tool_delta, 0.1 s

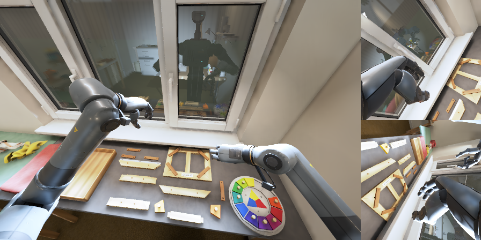R 185 461 321, 6 76 64, -99 -1 11, 43, tips 17 17 123, 26 77 125, 6 77 124, -13 41 66. L -153 315 383, -3 98 21, -52 17 -84, 42, tips 17 -18 123, 26 -76 125, 6 -76 124, -13 -40 66. Base. Camera 770, 0 63 78, 100 0 0

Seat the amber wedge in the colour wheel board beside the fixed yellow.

R500500500500500500499t500500500i500500500r500500500 L507512521495496518501t500500500i500500500m500500500r500500500 B500500500
